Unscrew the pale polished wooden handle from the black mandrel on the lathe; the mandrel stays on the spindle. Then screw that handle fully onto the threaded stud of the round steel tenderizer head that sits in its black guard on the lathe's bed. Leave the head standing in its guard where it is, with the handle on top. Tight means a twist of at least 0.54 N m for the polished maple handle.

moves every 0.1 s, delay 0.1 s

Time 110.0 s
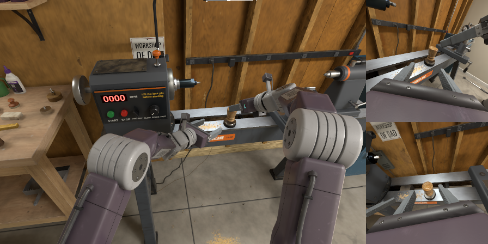C540 R555621412478565573596499530070e552558303 L527636400562531572575499434075e467574305

hold
hold
R500498499
R500498500
hold
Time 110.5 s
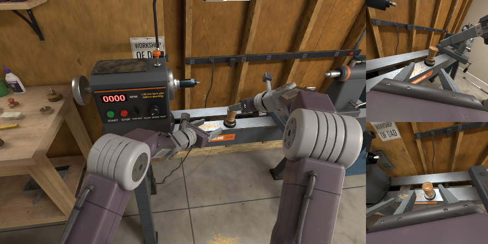C540 R555621412478565573596499530070e552558303 L527636400562531572575499434075e467574305

hold
hold
hold
hold
hold
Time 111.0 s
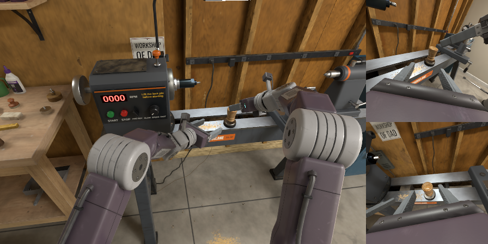C540 R555621412478565573596499530070e552558303 L527636400562531572575499434075e467574305

hold
hold
hold
hold
hold
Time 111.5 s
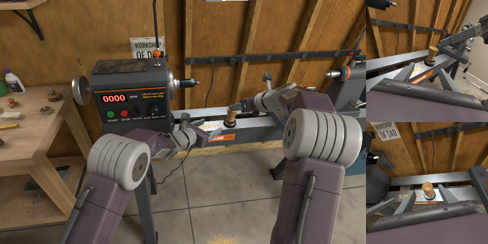C540 R555621412478565573596499530070e552558303 L527636400562531572575499434075e467574304

done
